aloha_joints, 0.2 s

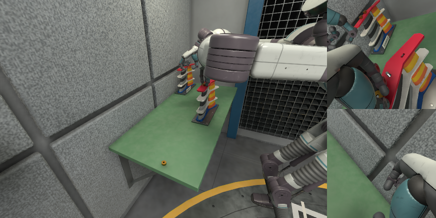R joints 104 65 -65 115 69 -76 38, 710 -299 1125, 0 0 -100, 99 17 0, 31, tips 24 22 136, 24 94 138, 9 54 93. L joints 125 26 -97 117 76 -51 36, 575 -163 1070, 0 -1 -100, -47 88 -1, 10, tips 20 -39 152, 31 -59 149, 11 -79 155. Torso joints 460. Base. Camera 545 826 1422, 29 -82 -49, -95 -29 -8
[2.184, 0.457, -1.695, 2.044, 1.318, -0.897, 0.636, 0.08, 0.020, -0.039, 0.152, 0.031, -0.059, 0.149, 0.011, -0.079, 0.155, 1.807, 1.141, -1.136, 2.000, 1.203, -1.325, 0.670, 0.26, 0.024, 0.022, 0.136, 0.024, 0.094, 0.138, 0.009, 0.054, 0.093, 0.460, 0.000, 0.000, 0.000]

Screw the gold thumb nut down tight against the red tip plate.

[2.205, 0.460, -1.705, 2.032, 1.336, -0.892, 0.629, 0.10, 0.017, -0.039, 0.151, 0.031, -0.064, 0.151, 0.010, -0.078, 0.154, 1.806, 1.138, -1.137, 1.996, 1.202, -1.325, 0.668, 0.26, 0.024, 0.022, 0.136, 0.024, 0.094, 0.138, 0.009, 0.054, 0.093, 0.460, 0.000, 0.000, 0.000]
